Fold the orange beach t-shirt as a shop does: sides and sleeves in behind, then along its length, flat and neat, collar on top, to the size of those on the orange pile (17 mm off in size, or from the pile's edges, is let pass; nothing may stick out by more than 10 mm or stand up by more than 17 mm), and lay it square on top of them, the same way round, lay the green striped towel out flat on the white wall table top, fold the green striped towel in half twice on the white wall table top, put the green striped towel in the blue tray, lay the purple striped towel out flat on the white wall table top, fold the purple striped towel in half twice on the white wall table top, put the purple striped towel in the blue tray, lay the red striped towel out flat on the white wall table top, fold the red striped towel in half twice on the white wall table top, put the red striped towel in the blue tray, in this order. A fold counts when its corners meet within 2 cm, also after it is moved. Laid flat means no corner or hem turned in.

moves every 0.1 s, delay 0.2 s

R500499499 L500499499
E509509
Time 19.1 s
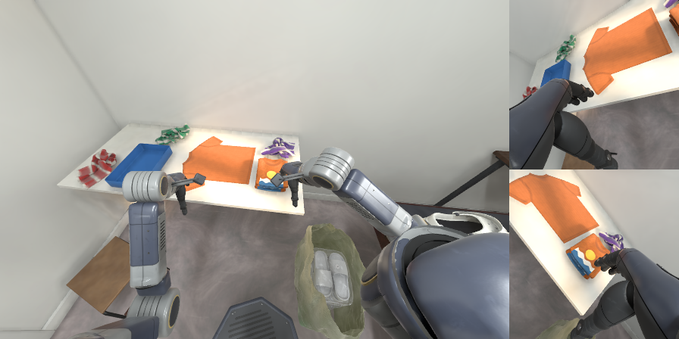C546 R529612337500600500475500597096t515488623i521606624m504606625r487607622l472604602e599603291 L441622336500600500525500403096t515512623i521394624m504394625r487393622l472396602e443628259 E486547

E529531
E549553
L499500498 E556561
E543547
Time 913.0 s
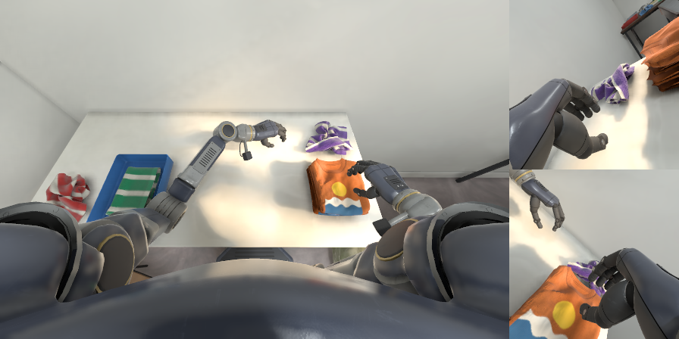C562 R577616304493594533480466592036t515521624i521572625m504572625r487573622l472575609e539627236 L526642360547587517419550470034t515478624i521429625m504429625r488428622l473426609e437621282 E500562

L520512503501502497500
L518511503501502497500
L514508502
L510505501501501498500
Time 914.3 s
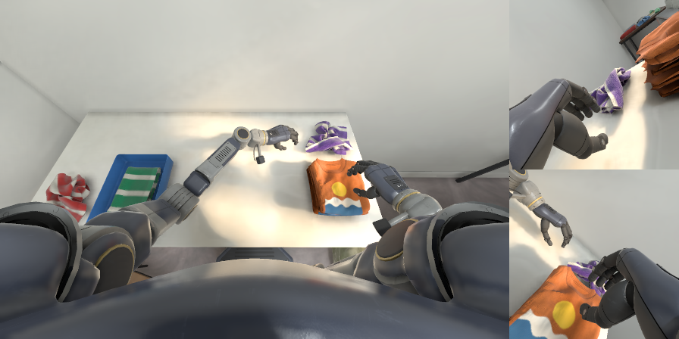C562 R576616304493594533480466592036t515521624i521572625m504572625r487573622l472575609e539627236 L539650363553583517421556475034t515478624i521429625m504429625r488428622l473426609e446618288 E500562

L509503503501499498500
L511504503501499498500
L512504503501500497500
L513504502501500497500
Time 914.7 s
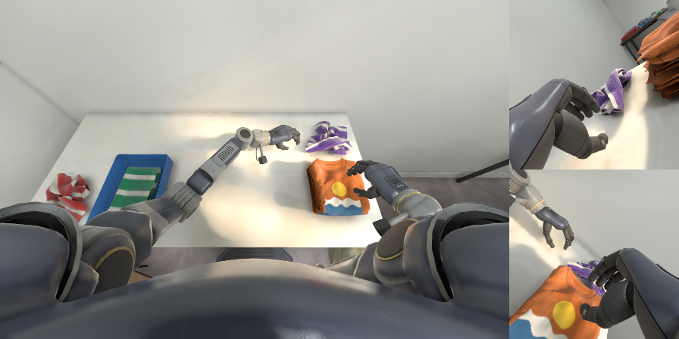C562 R577616304493594533480466592036t515521624i521572625m504572625r487573622l472575609e539627236 L542651364555582518422558475034t515478624i521429625m504429625r488428622l473426609e449617289 E500562

L513504502501500498500
L513504502501500498500
L513503501501500498500
L513503501
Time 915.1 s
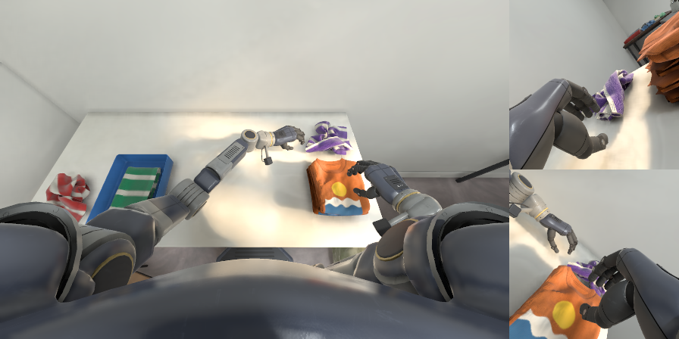C562 R576616304493594533480466592036t515521624i521572625m504572625r487573622l472575609e539627236 L548653365558579519425561476034t515478624i521429625m504429625r488428622l473426609e454616291 E500562

L513503500500500499500
L514503500500500498500
L514503500501500498500
L514502500
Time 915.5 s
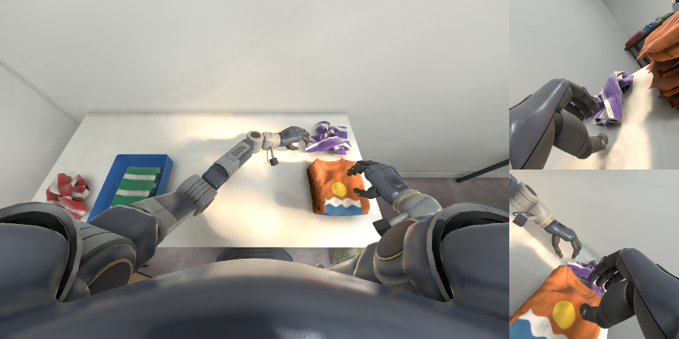C562 R576616304493594533480466592036t515521624i521572625m504572625r487573622l472575609e539627236 L554655366560578519426563476034t515478624i521429625m504429625r488428622l473426609e460614292 E500562

L513500499
L512499498
L511499498
L509499498
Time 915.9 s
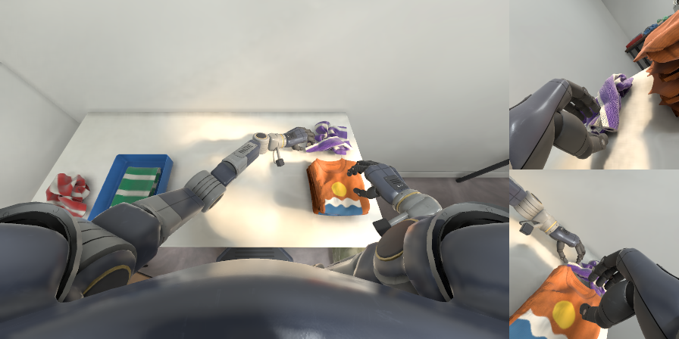C562 R576616304493594533480466592036t515521624i521572625m504572625r487573622l472575609e539627236 L561656367561577520427564477034t515478624i521429625m504429625r488428622l473426609e467611294 E500562

L505498498
L502499498
hold
hold
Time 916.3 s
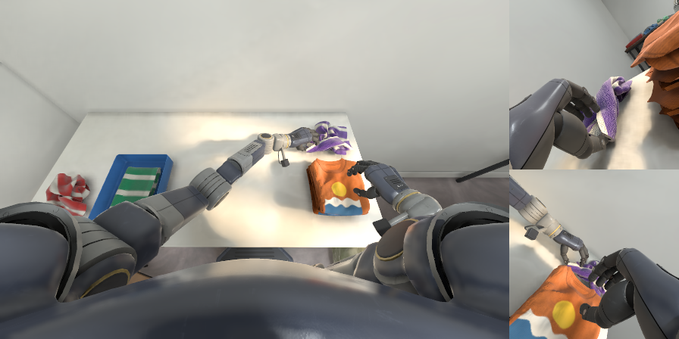C562 R576616304493594533480466592036t515521624i521572625m504572625r487573622l472575609e539627236 L565656366561577520427564477034t515478624i521429625m504429625r488428622l473426609e470609295 E500562

hold
hold
hold
L498498499
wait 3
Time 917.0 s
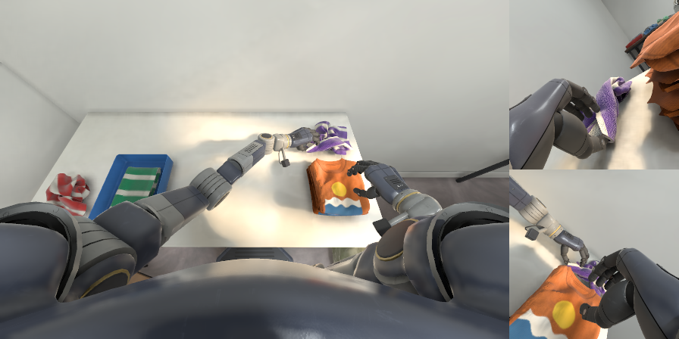C562 R576616304493594533480466592036t515521624i521572625m504572625r487573622l472575609e539627236 L565656366561577520427564477034t515478624i521429625m504429625r488428622l473426609e470609295 E500562

L499499498t500495500i500505500m500505500r500506500l500506500
L498500498
L497501498i500505500m500505500r500506500l500505500
L497502497t500496500i500505500m500505500r500506500l500505500
L497502497i500505500m500505500r500506500
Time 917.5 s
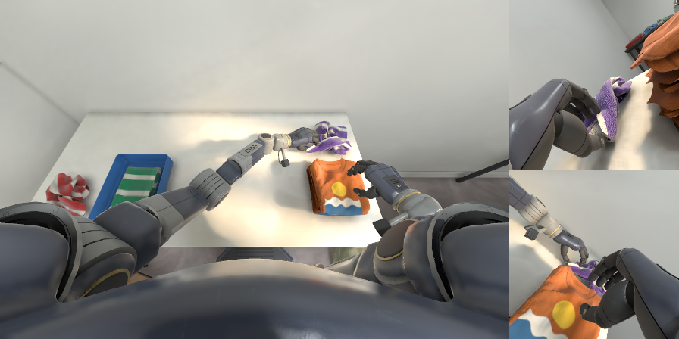C562 R576616304493594533480466592036t515521624i521572625m504572625r487573622l472575609e539627236 L565656366561577520427564477027t515475624i521432625m504433625r488432622l472431609e470609295 E500562

L497501497t500496500i500505500m500505500r500506500l500505500
L497501498t500496500i500505500m500505500r500506500l500505500
L497501498t500496500i500505500m500505500r500506500l500504500
L498501498t500496500i500505500m500505500r500506500l500505500
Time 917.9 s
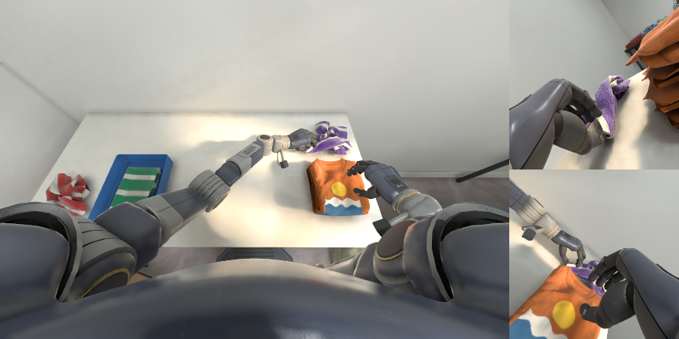C562 R576616304493594533480466592036t515521624i521572625m504572625r487573622l472575609e539627236 L564657365561577520427564477017t515471624i521438625m504439625r488440622l472436609e469610294 E500562

L498501498t500496500i500506500m500505500r500506499l500505500
L499500498t500496500i500506500m500505500r500506499l500505500
Lt500496500i500506499m500505500r500506500l500505500
Lt500495500i500506499m500505500l501505500
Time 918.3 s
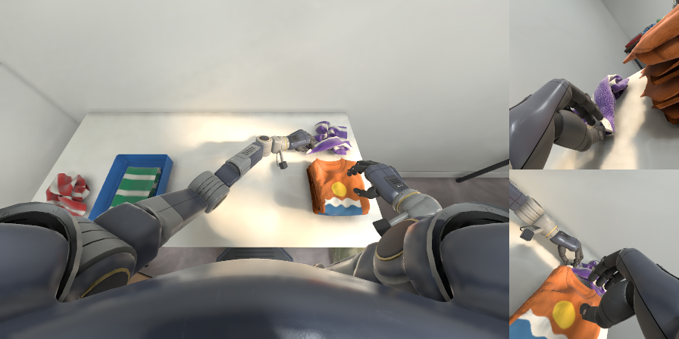C562 R576616304493594533480466592036t515521624i521572625m504572625r487573622l472575609e539627236 L563658365561577520427564477006t515466624i521445626m504445625r487447622l472443609e469611293 E500562

Lt500495500i500505499m500505500l501505500
Lt500494500
Lt501493500l500502500
Lt501493499
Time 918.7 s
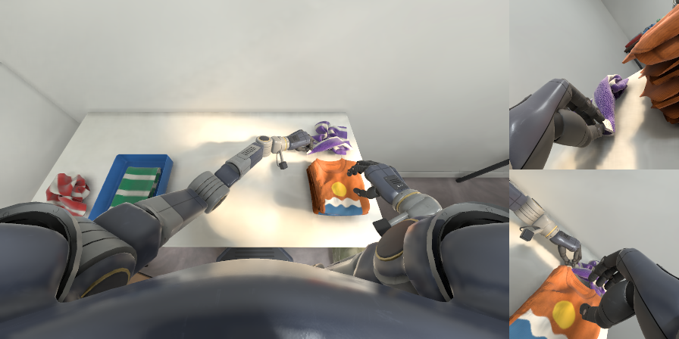C562 R576616304493594533480466592036t515521624i521572625m504572625r487573622l472575609e539627236 L563658365561577520427564477000t514462625i522449626m504451626r487453622l473449609e469611293 E500562

Li499503499m500502499
Lt501493497i499504498
L498498499501501501500t501501499i500497501m500495500r499493501l498493501
L496498499501502502500t501514500i500485502m500484501r499479502l498481502
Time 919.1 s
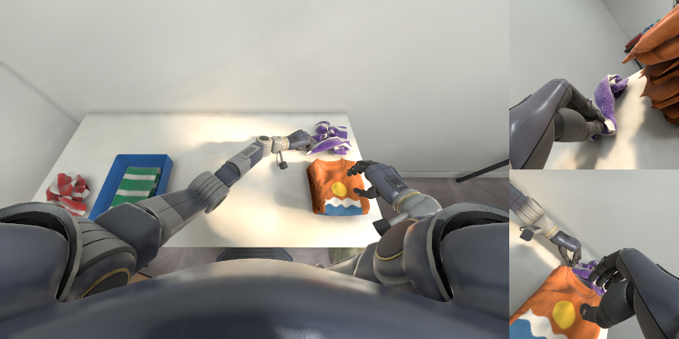C562 R576616304493594533480466592036t515521624i521572625m504572625r487573622l472575609e539627236 L563658365561577520427564477000t514459625i522451625m504452626r487453622l472451609e469611293 E500562

L495497500501501504500t501521500i500477501m499478500r499471501l500478501e491500504
L494496500501500505500t500520500i499479499m500479499r501482499l501483499e488501504
L495496498501500506500t500512499l500488498
L495496498500500507500i500493498m501493499r501496499l501493499
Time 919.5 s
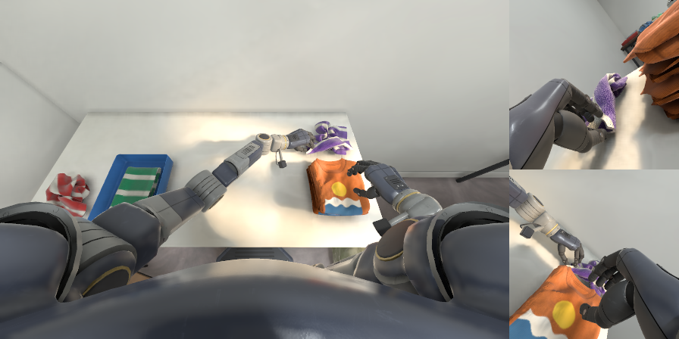C562 R576616304493594533480466592036t515521624i521572625m504572625r488573622l472575609e539627236 L562657365558579520424561479026t515475625i521434628m503433626r486429623l471431611e467611294 E500562

L496496498500499508500
L497496497500499508500m500499500
L499498496500500509500
L500499496500499509500
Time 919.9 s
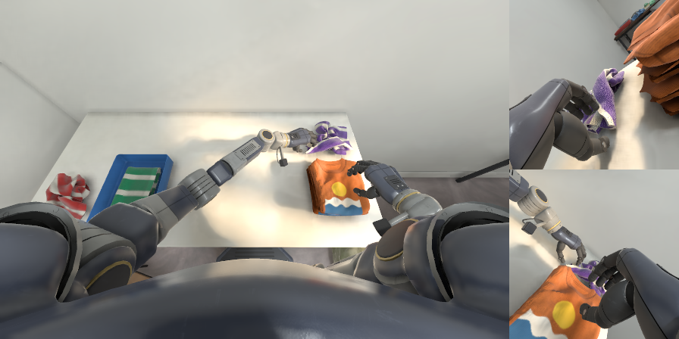C562 R576616304493594533480466592036t515521624i521572625m504572625r487573622l472575609e539627236 L560657364548585520418552478044t515482624i521424625m504424625r488423622l472422609e462611296 E500562

L503500495499499509500
L505501495499499509500
L506501496500499509500
L506502497500499508500
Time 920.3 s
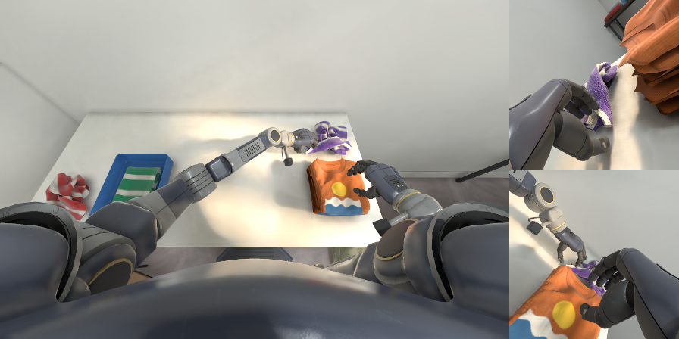C562 R576616304493594533480466592036t515521624i521572625m504572625r487573622l472575609e539627236 L560657363536591520411540477044t515483624i521424625m504424625r488423622l472422609e460608299 E500562

L506502498500500506500
L506502498501500505500
L503501498
hold
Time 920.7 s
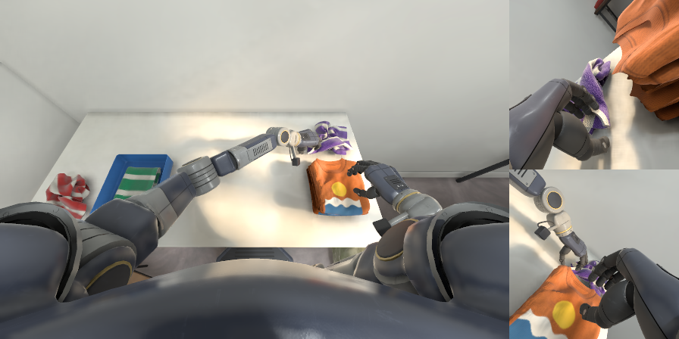C562 R576616304493594533480466592036t515521624i521572625m504572625r487573622l472575609e539627236 L563658362526594521408530476044t515483624i521424625m504424625r488423622l472422609e463604302 E500562

L499499499
hold
hold
L500499500500500501500
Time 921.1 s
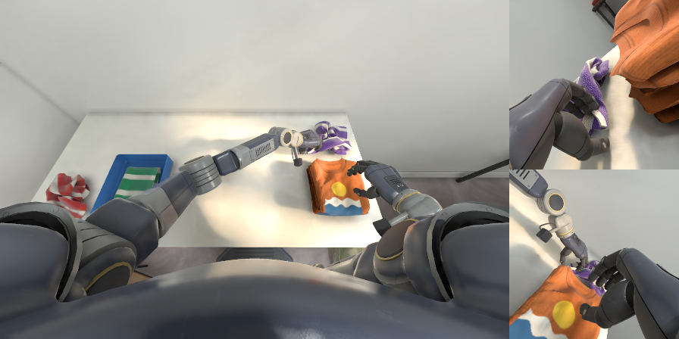C562 R576616304493594533480466592036t515521624i521572625m504572625r488573622l472575609e539627236 L563659362524595521407529476044t515483624i521424625m504424625r488423622l472422609e464603303 E500562

L500500500499500502500
L501501500499500504500
L502501501499499505500
L503501502498499506500
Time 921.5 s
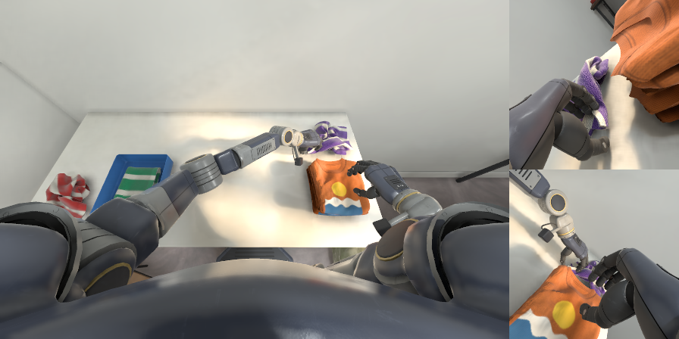C562 R576616304493594533480466592036t515521624i521572625m504572625r487573622l472575609e539627236 L563659362522595520407526476044t515483624i521424625m504424625r488423622l472422609e465602303 E500562

L502502502498500506500
L502501502498500506500
L502502501499500506500
L501501501499500504500
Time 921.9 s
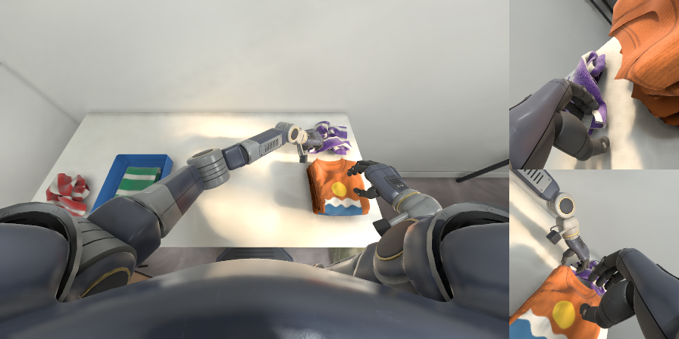C562 R576616304493594533480466592036t515521624i521572625m504572625r487573622l472575609e539627236 L564660364513598518405517475044t515483624i521424625m504424625r488423622l472422609e471598305 E500562

L500501500499500503500
hold
hold
Lm500499501
